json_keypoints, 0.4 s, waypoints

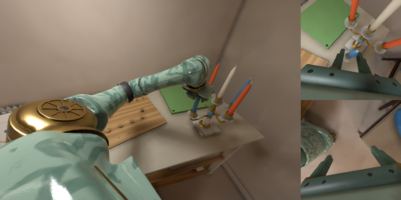R 304 -399 771, 0 0 -100, 58 -82 0, 110. L 538 220 1067, 57 1 -82, 2 -100 0, 35. Base. Head 50 41. Camera 117 65 1390, 48 58 -66, 77 -64 0
{"right": {"points": [303.7, -399.2, 891.5, 266.3, -346.2, 771.4, 341.6, -452.2, 771.5]}, "left": {"points": [469.6, 218.6, 1165.8, 538.6, 192.7, 1067.2, 537.4, 248.0, 1067.3]}, "base": [0.0, 0.0, 0.000], "head": [0.874, 0.717]}

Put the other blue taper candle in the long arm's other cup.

{"right": {"points": [303.7, -399.1, 891.6, 266.2, -346.1, 771.5, 341.5, -452.1, 771.6]}, "left": {"points": [433.0, 218.1, 1218.1, 502.0, 192.2, 1119.4, 500.8, 247.5, 1119.5]}}
